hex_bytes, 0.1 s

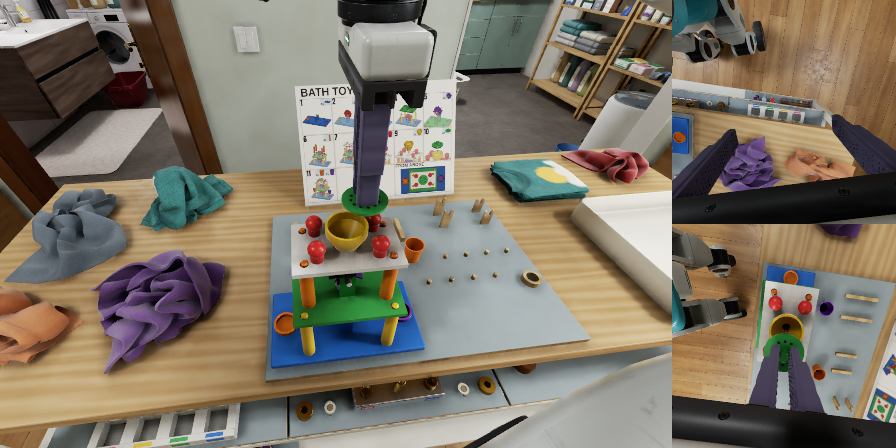R 34 206 281, 1 100 0, -12 0 99, 13. L -407 166 20, 0 100 0, -91 0 -41, 128. Base. Head -24 43. Camera 520, 0 68 73, 100 0 0

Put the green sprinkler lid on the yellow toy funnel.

82C80586F800800800FFB800800800800800800000800800800800800
